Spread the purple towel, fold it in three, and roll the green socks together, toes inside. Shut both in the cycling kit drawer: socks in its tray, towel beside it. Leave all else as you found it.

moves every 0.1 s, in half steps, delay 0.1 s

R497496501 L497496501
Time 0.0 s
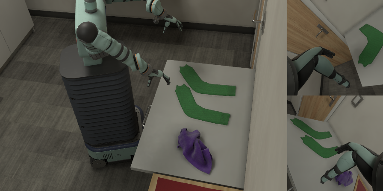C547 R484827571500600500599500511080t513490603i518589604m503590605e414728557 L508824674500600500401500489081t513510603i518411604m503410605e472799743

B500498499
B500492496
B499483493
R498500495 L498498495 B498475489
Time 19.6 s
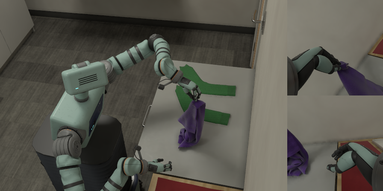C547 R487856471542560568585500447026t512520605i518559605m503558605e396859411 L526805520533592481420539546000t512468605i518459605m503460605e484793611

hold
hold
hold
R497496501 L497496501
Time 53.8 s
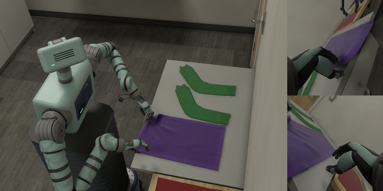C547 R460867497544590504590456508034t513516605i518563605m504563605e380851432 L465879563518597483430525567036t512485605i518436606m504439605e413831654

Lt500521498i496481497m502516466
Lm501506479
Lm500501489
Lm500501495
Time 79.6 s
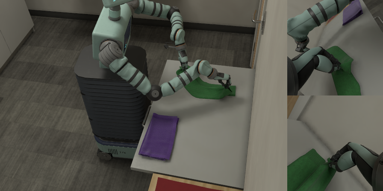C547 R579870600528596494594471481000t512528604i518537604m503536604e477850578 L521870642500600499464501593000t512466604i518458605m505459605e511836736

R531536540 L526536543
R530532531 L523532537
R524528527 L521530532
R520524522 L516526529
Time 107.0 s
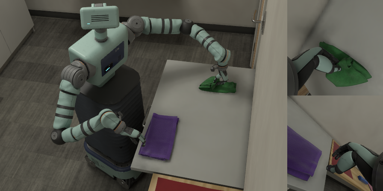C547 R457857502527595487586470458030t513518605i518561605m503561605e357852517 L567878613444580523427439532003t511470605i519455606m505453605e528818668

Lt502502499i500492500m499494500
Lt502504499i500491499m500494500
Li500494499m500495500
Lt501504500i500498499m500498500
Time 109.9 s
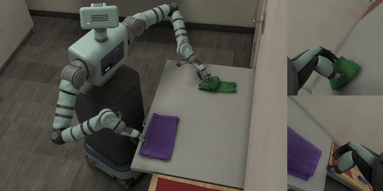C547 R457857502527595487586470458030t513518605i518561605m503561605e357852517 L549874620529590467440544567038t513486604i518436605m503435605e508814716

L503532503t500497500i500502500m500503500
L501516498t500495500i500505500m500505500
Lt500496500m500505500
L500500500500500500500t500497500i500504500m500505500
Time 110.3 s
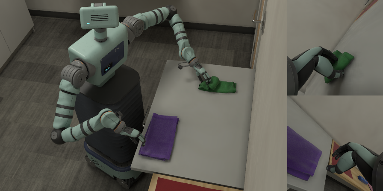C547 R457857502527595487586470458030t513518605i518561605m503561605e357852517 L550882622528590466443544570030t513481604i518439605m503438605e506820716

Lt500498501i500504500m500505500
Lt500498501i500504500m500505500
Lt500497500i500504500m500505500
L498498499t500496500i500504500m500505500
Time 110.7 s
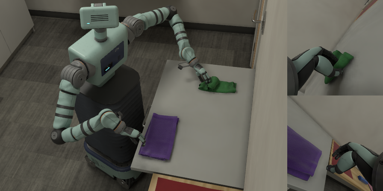C547 R457857502527595487586470458030t513518605i518561605m503561605e357852517 L550882622527590466443544570022t513478604i518443605m503443605e506820716

Lt500496500i500504500m500505500
Lt500496500i500505500m500505500
Lt500496500i500505500m500506500
Lt500495500i500505500m500506500
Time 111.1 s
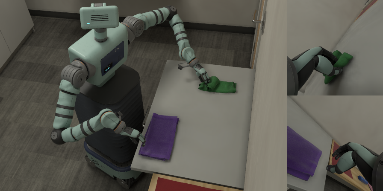C547 R457857502527595487586470458030t513518605i518561605m503561605e357852517 L550882621527590466443544570012t513474605i518448605m504450606e506820716

Lt500495500i500505500m500506500
Lt500495500i500506500m500507499
Lt500494500i500506500m500507499
Lt500492500i500508499m500508499
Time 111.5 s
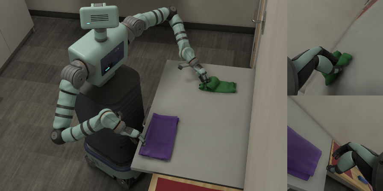C547 R457857502527595487586470458030t513518605i518561605m503561605e357852517 L550882621527590466443544570006t513472605i518453606m503455607e506820716

Lt500497499i500509498m500503499
Lt501486496i499509497m501507497
Lt502473490i497517493m501512494
Lt504462482i496522489m501515492
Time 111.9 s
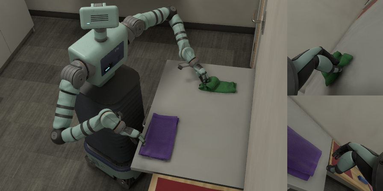C547 R457857502527595487586470458030t513518605i518561605m503561605e357852517 L550882621528590466444544570004t513473606i519457606m503456607e506820716

L500496500502500501500t505461480i496524487m502516491
L505484498511498510500t505460479
L513470494521494520500t504461480
L526456492531490527500
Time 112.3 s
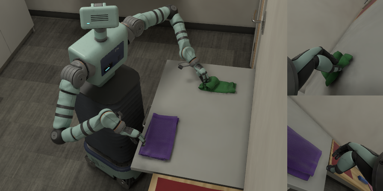C547 R457857502527595487586470458030t513518605i518561605m503561605e357852517 L551881621525592469442540571001t513471606i518457606m503457607e509816715

L537448491538484532500
L553452486535476535500
L570462482528468535500
L582476477524462534500
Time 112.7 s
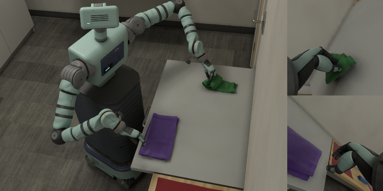C547 R457857502527595487586470458030t513518605i518561605m503561605e357852517 L559873620505600495427507568001t512471606i518457606m503457607e519801703

L586490477521460531500
L588510477516460529500
L583530480512462525500
L567534483509466518500
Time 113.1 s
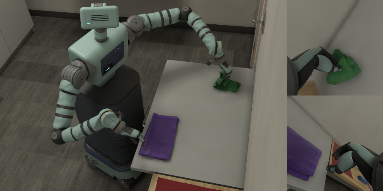C547 R457857502527595487586470458030t513518605i518561605m503561605e357852517 L578871616480597509413478544001t512471606i518457606m503457607e528804683

L551528488506474513500
L525516494504486506500t504470487i498516492m501510494
L504506499t502489495i499500499m500498498
Lt501502498i500491499m499489500
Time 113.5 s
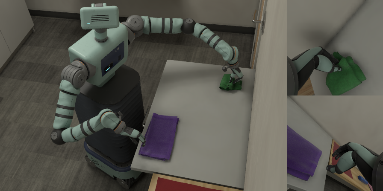C547 R457857502527595487586470458030t513518605i518561605m503561605e357852517 L589877613466594510410465526001t512470606i518457606m505456607e530811665

Lt501504499i500490500m498490499
Lt501506499i500492499m499493498
Li500496500m500499498
Lt500501500i500499500m500501499
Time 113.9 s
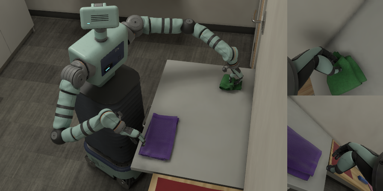C547 R457857502527595487586470458030t513518605i518561605m503561605e357852517 L589877613467594510410466525014t513473604i518447605m503446606e530811665

L500494500499500497500t500503500i500498500m500498500
L514476496495500490500t500508500i500492500m500492500
L523454495493500478500t500514500i500487500m500486500
L501434503491500465500t500517500i500484500m500484500
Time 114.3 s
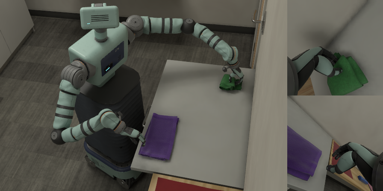C547 R457857502527595487586470458030t513518605i518561605m503561605e357852517 L592874612472596508408471526026t513480604i518441605m503442605e530809667

L470426509488502460500t500518500i500483500m500482500
L459450507491506471500t500517500i500482500m500482500
L468482502496510488500t500517499i500483499m500482500
L478500497499512497500t500512499
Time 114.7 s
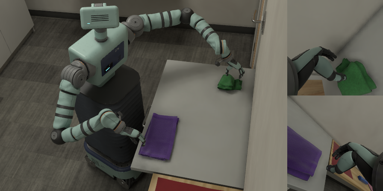C547 R457857502527595487586470458030t513518605i518561605m503561605e357852517 L587863613496600501405496530070t513501604i518418606m503419606e528802682

L480504495500512500500t500507499
L482504498498512499500
L479502499498512499500
L479502499500514500500
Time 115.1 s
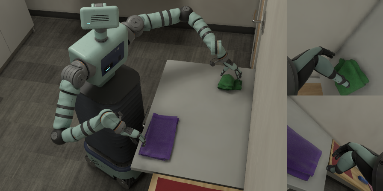C547 R457857502527595487586470458030t513518605i518561605m503561605e357852517 L583864612497600501408497539081t513511603i518411604m503410605e527802685

L480502497498514499500
L480502495499512497500
L482502498501512498500
L482504498500512500500
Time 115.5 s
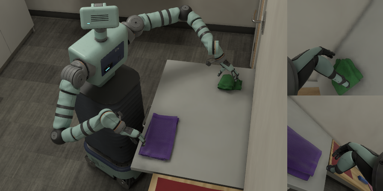C547 R457857502527595487586470458030t513518605i518561605m503561605e357852517 L580865611499600501412498547081t513511603i518411604m503410605e527802687

L480504497498512499500
L480502497499512497500
L480502497499512497500
L484502499500510500500
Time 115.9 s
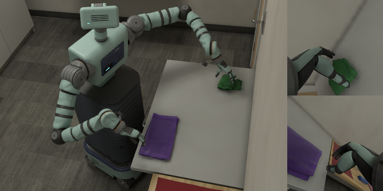C547 R457857502527595487586470458030t513518605i518561605m503561605e357852517 L576867610500600500416500555081t513511603i518411604m503410605e526802688

L487500500500508500500
Le501494498
L496498501
hold
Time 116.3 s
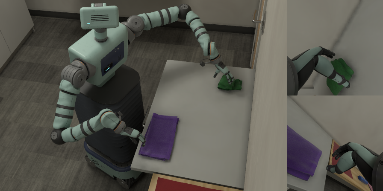C547 R457857502527595487586470458030t513518605i518561605m503561605e357852517 L573867610500600500420500560081t513511603i518411604m503410605e526802689

hold
L513500513500492500500
L530504525500486500500
L535510529500484500500
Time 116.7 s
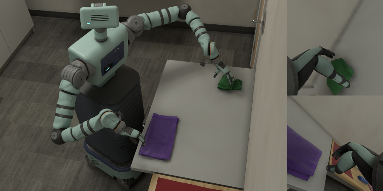C547 R457857502527595487586470458030t513518605i518561605m503561605e357852517 L576868612500600500418500557081t513511603i518411604m503410605e526802690

L533516528500484500500
L521530520500488500500
L509544510
L502548505
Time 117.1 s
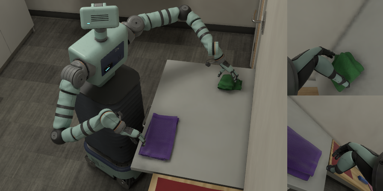C547 R457857502527595487586470458030t513518605i518561605m503561605e357852517 L581873616499600500413499549081t513511603i518411604m503410605e526804689

L497542501
L497524501
hold
hold
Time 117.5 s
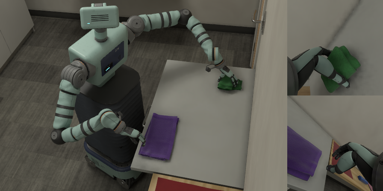C547 R457857502527595487586470458030t513518605i518561605m503561605e357852517 L582882617500600500413500549081t513511603i518411604m503410605e526809687

Lt500497501i500502501m500503500
Lt500492501i500508501m500508500
L498498499t500489501i500511501m500512500
Lt500488500i500510500m500512500
